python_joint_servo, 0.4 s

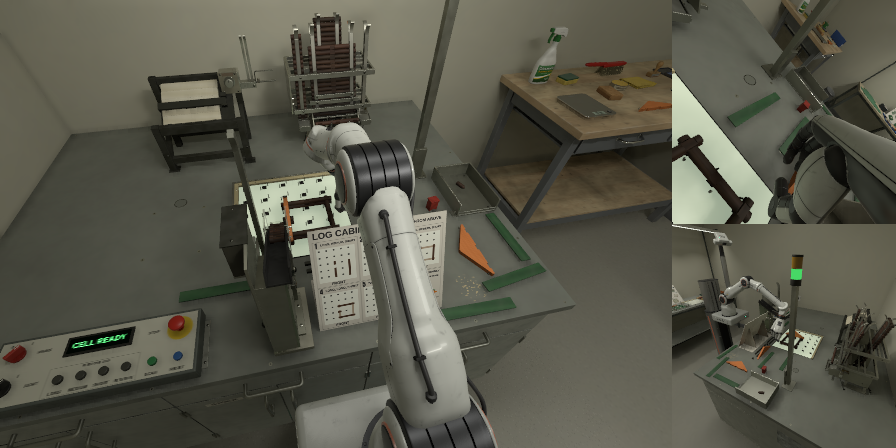R joints -2 51 70 -55 76 72, 742 -73 902, -16 10 -98, 21 -97 -13, 14, tips 24 42 154, 25 92 157, 9 62 105, -14 57 94, -31 55 84. Torso joints 575. Base. Head -12 47. Camera 21 140 1641, 67 -14 -73, -21 -98 0
arm.servo_j([-0.040, 0.893, 1.218, -0.968, 1.331, 1.256])
arm.gripper.move(0.014)
arm.move_thumb(0.024, 0.042, 0.154)
arm.move_index(0.025, 0.092, 0.157)
arm.move_middle(0.009, 0.062, 0.105)
arm.move_ring(-0.014, 0.057, 0.094)
arm.move_little(-0.031, 0.055, 0.084)
torso.move(0.575)
base.move(0.000, 0.000, 0.000)
head.move(-0.208, 0.821)

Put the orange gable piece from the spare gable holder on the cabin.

arm.servo_j([-0.010, 0.993, 1.091, -1.068, 1.676, 1.604])
arm.move_index(0.025, 0.091, 0.157)
arm.move_little(-0.030, 0.055, 0.084)
head.move(-0.205, 0.819)
